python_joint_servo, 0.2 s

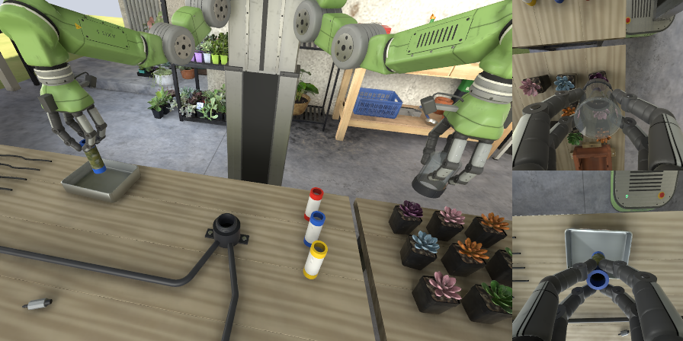R joints 25 -30 81 61 122 145 7, 413 -352 136, 0 0 -100, 0 100 0, 2, tips 19 -8 146, 18 10 146, -18 9 146, -18 -9 146. L joints 36 -21 90 45 116 153 74, 406 432 193, 0 0 -100, -99 10 0, 35, tips 19 26 146, 18 -26 146, -18 -25 146, -18 26 146. Torso joints 749. Base. Camera 842 121 477, -77 -10 -63, -17 98 5
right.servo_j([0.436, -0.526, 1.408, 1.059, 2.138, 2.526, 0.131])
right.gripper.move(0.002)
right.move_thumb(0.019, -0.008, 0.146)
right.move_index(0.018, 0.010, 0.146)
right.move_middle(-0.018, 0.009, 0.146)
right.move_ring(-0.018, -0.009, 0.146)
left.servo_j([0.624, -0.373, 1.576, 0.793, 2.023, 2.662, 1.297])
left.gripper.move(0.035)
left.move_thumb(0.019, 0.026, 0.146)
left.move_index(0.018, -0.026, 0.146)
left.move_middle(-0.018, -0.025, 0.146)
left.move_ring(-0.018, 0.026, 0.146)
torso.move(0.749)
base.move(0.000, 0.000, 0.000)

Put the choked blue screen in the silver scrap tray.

right.servo_j([0.433, -0.508, 1.335, 1.089, 2.178, 2.473, 0.174])
right.gripper.move(0.000)
right.move_thumb(0.019, -0.004, 0.145)
right.move_index(0.018, 0.004, 0.144)
right.move_middle(-0.018, 0.005, 0.144)
right.move_ring(-0.017, -0.005, 0.145)
left.gripper.move(0.020)
left.move_thumb(0.018, 0.015, 0.143)
left.move_index(0.019, -0.009, 0.141)
left.move_middle(-0.017, -0.009, 0.141)
left.move_ring(-0.017, 0.007, 0.140)
